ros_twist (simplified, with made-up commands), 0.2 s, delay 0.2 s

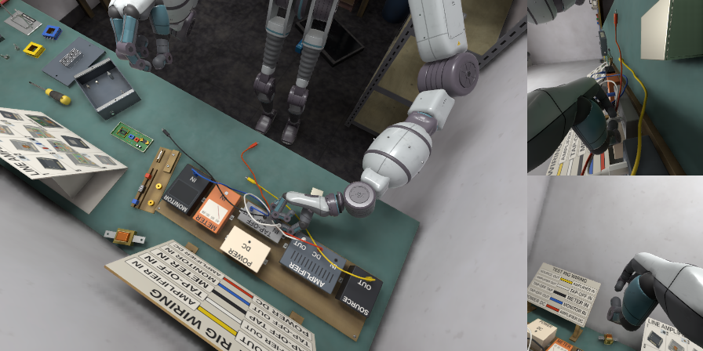R 683 -99 1234, 61 30 -73, 78 -5 63, 5, tips 24 40 133, 26 77 135, 9 54 93. L 809 253 863, 82 -30 -48, 30 95 -9, 0, tips 22 -44 133, 27 -69 136, 9 -56 79. Base. Camera 932 239 1650, -31 -11 -94, -40 92 3

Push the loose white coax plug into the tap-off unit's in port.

right_twist: {linear: {x: 0.000, y: 0.000, z: 0.000}, angular: {x: 0.00, y: 0.00, z: 0.00}}
right_gripper: {position: 0.005}
right_thumb: {thumb_x: 0.000, thumb_y: 0.000, thumb_z: 0.000}
right_index: {index_x: 0.000, index_y: 0.000, index_z: 0.000}
right_middle: {middle_x: 0.000, middle_y: 0.000, middle_z: 0.000}
left_twist: {linear: {x: -0.004, y: 0.002, z: -0.021}, angular: {x: 0.00, y: 0.00, z: 0.00}}
left_gripper: {position: 0.000}
left_thumb: {thumb_x: 0.005, thumb_y: -0.015, thumb_z: -0.010}
left_index: {index_x: 0.005, index_y: 0.010, index_z: -0.010}
left_middle: {middle_x: 0.000, middle_y: 0.000, middle_z: 0.000}
cmd_vel: {linear: {x: 0.000, y: 0.000}, angular: {z: 0.00}}
